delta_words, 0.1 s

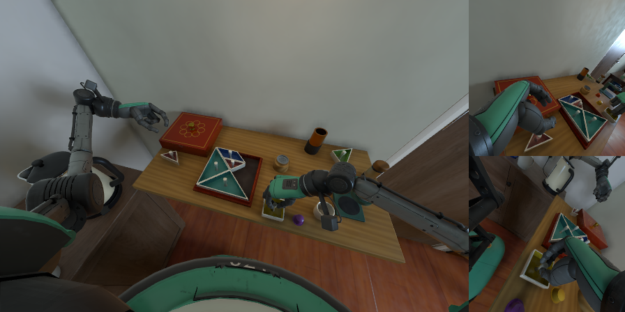R 131 493 202, 0 100 0, -95 0 30, 6, tips 15 36 124, 24 56 125, 7 58 125, -10 40 61, -21 40 55. L -273 370 450, 70 57 -42, -52 0 -86, 30, tips 15 -24 124, 23 -69 125, 7 -69 126, -10 -41 66, -21 -39 59. Base. Head 8 48. Camera 543, 0 77 64, 100 1 0

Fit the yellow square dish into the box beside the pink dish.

R right 0 close 6t501508497i499497499m500496498r500500498l500500499 L right 0 open 1t500500500i500500500m500500500r500500499l500500499 B500500500
